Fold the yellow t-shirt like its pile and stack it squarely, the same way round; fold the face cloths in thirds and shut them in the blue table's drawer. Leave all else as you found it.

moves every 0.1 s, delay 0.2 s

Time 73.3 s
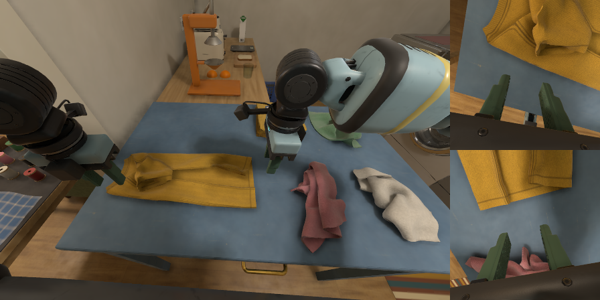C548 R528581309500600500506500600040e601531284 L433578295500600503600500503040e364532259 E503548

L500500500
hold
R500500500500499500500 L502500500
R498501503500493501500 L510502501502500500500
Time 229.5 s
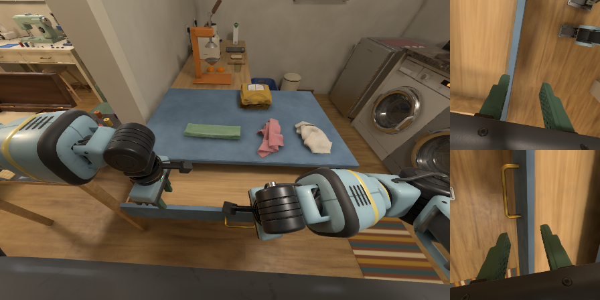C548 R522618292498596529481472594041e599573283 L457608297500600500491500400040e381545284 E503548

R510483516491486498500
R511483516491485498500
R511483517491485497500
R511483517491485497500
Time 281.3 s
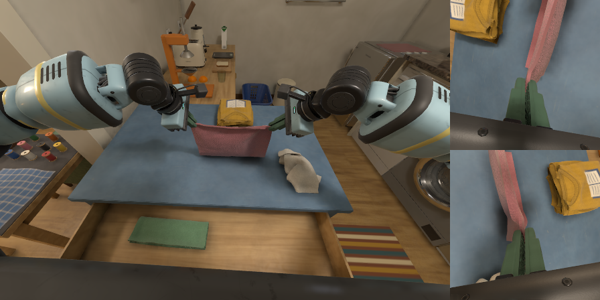C548 R536581345460580545505453588003e619553275 L475582348523586545496548412003e391542291 E503548

R498528474493500500500 L499528474493500500500e495508496
R498530474493500500500 L499529475492500500500
R498529474493500501500 L499530474492501501500
R499529474492500501500 L498530474492501501500
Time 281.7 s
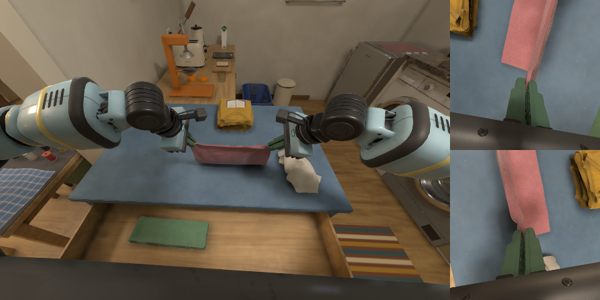C548 R535592333460583540505459591003e623557271 L474594336523589539496541409003e388546289 E503548

R499528474492499500500 L498529475492500500500
R498526476492499500500 L499526477492500500500
R498523480492500501500 L499522480493500501500
R499521482493500501500 L499521482493500501500
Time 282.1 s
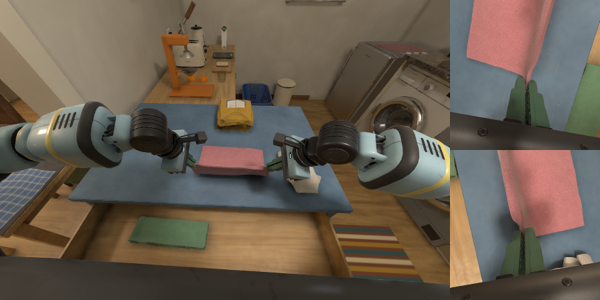C548 R534605322459586530505469595003e625563267 L473607325523593528495530405003e386552288 E503548

R500521481493500500500e502504496 L499522481493500500500
R500521481493500500500 L499521481493500500500
R499520482493500500500 L499520482493500500500
R499516484494500500500 L500515484494500500500e500504499
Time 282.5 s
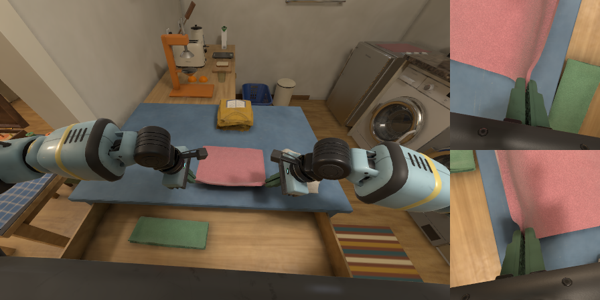C548 R534615313459589520505480598003e625566265 L473616316522596518495520402003e386556287 E503548

R499511487495500500500 L499511487495500501500
R499509488495500501500 L499509489495500501500
R499509488495500501500 L499510488495500500500
R500509488495500500500 L499509488495500500500
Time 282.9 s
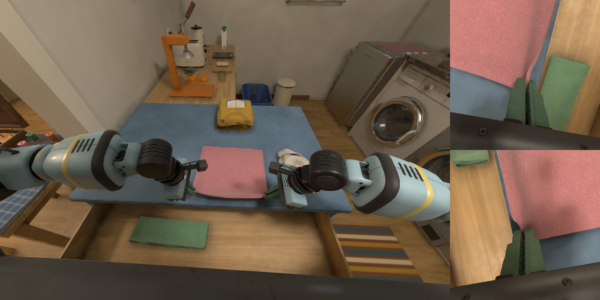C548 R534622306459590513505489599003e625568263 L473623309521597510495511401003e386559286 E503548

R500508488495500500500 L499508489496500500500
R499505493 L500505493
L500502497499500500500
R500500500 L500500500
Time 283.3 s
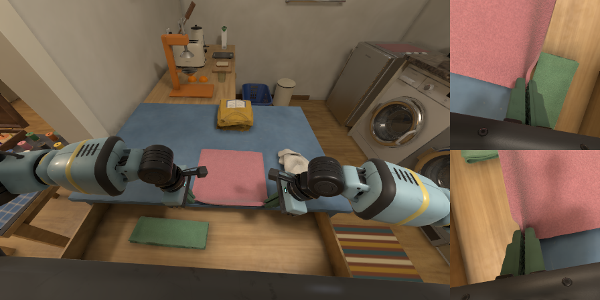C548 R533626301458591506505496600003e626570262 L472627304521598503495504400003e386561285 E503548

hold
hold
hold
hold
